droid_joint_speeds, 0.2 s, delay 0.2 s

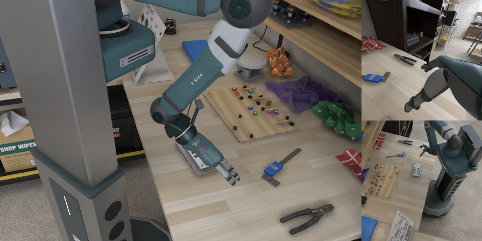R joints 77 83 134 -85 47, 166 -311 117, 50 -22 -84, -39 -92 1, 96, tips 15 -12 123, 24 105 125, 6 106 125. Torso joints 860. Base. Camera -430 -616 761, 64 49 -59, 62 -79 2

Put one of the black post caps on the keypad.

[-0.54, -0.13, -0.12, 0.37, -0.52, 0.29, 0.000, 0.018, -0.002, -0.001, -0.022, -0.003, 0.000, -0.031, -0.001, 0.000, 0.000, 0.000, 0.00]
